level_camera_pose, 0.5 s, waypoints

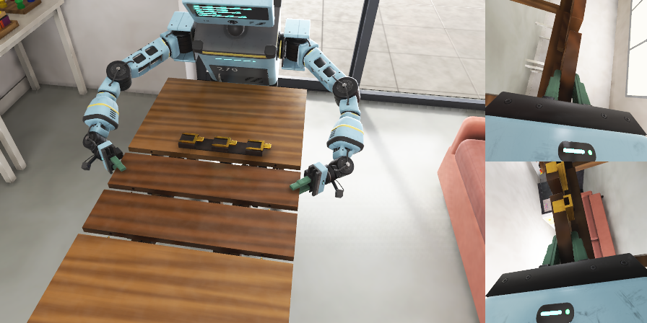R -423 960 977, 66 0 -75, 0 100 0, 22. L 169 959 884, -85 0 -52, 0 -100 0, 22. Base. Camera 1691, 0 68 73, 100 0 0
R394740494566500425500600500022 L542740471415500448500400500022 B500500500

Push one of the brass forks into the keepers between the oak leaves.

R394741494566501425500600501039 L543740471415500447500400500039
